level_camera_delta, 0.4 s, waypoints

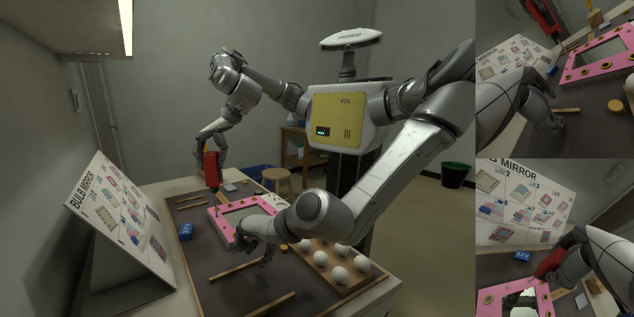R -89 206 619, -1 100 -3, -97 0 25, 36, tips 14 25 134, 25 76 135, 7 78 135, -12 75 131. L 16 378 432, -21 97 15, 79 26 -55, 27, tips 14 -21 134, 16 -81 135, 7 -47 80, -11 -43 71. Base. Camera 426, -1 29 96, 100 5 0

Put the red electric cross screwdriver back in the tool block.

R499463508500502500485t504542483i497475492m499486496r501494498 L501499500500500500499t500500500i500500500m499500500r500500501 B500500500
